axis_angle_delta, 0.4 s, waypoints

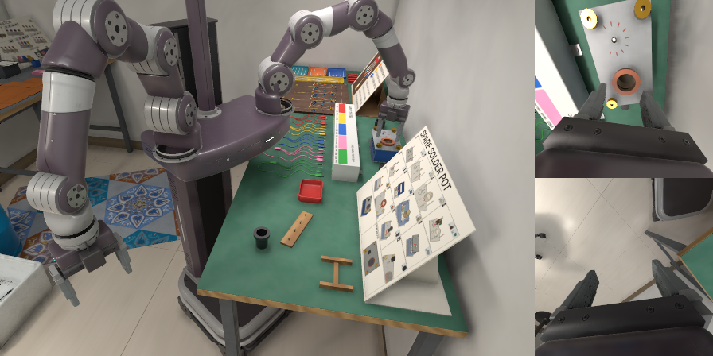R 239 -498 940, 0 0 -100, 0 100 0, 94. L 319 537 900, 0 0 -100, 97 25 0, 60. Base. Camera 756 -555 1482, -57 58 -58, 71 70 0

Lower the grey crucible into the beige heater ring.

right position: 0.0 -0.1 0.0; rotation: 1.00 -0.04 -0.01 0.1
left position: 0.7 -9.0 1.1; rotation: 0.29 0.05 0.96 0.5
base: 0.0 0.0 0.0
